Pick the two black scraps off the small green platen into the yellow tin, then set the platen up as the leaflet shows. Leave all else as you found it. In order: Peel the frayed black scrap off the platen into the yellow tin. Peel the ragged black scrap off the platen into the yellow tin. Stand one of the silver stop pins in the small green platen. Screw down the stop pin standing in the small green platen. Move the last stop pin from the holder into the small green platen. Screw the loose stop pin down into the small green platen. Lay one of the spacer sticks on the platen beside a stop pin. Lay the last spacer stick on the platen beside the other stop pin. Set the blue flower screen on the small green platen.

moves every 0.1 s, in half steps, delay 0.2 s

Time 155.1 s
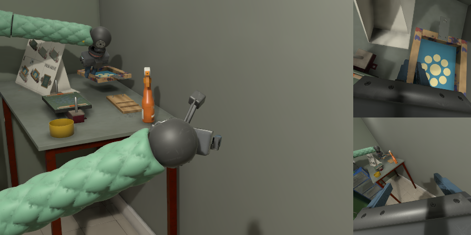C518 R507601525516527595597513480110e379625460 L408639809468583546583500556020e305567752

L519478405500506498500
L505480406500506498500
L488484407500506498500
L473488411502506500500
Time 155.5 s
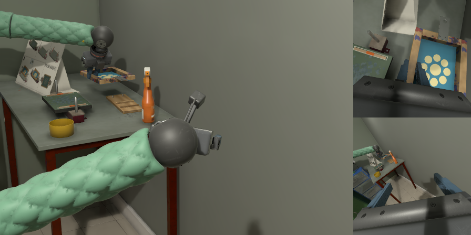C518 R507601525516527595597513480110e379625460 L412635789470583547585501553020e304568752

L454492417502506500500
L441494426500504500500e456490504
L432498431500504498500e450480507
L425500439500504498500
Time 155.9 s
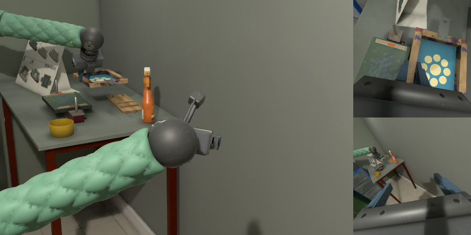C518 R507601525516527595597513480110e379625460 L403634771473583549587500549020e294564753

L424500443500504500500
L422500442500504500500
L429500446
L436500453500502500500
